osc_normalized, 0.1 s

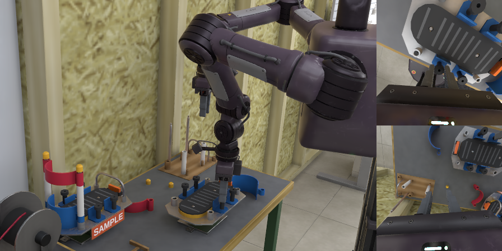R 467 -270 279, 0 0 -100, 0 100 0, 31. L 335 -34 108, 0 0 -100, 12 -99 0, 22. Base. Camera 114 1161 760, 26 -90 -34, -96 -29 5

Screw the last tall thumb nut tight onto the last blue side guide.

[0.000, 0.000, 0.000, 0.000, 0.000, 0.000, 0.43, 0.000, 0.000, 0.000, 0.000, 0.000, 0.000, 0.33, 0.000, 0.000, 0.000]
